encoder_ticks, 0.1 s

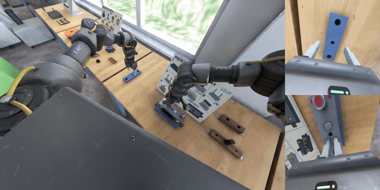R joints 93 -4 -114 99 -66 0 -60, 430 6 108, 0 0 -100, -95 31 0, 12. L joints 88 33 -124 58 -58 16 -77, 617 416 63, 0 0 -100, -30 -95 0, 78. Torso joints 875. Base. Camera 111 33 676, 46 25 -85, 48 -88 0
3109,2008,754,3178,1301,2042,1366,12,3051,2421,639,2710,1384,2232,1170,78,875,0,0,2048

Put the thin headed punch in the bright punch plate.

3108,2008,753,3180,1301,2040,1367,25,3052,2422,640,2711,1383,2231,1171,78,875,0,0,2048
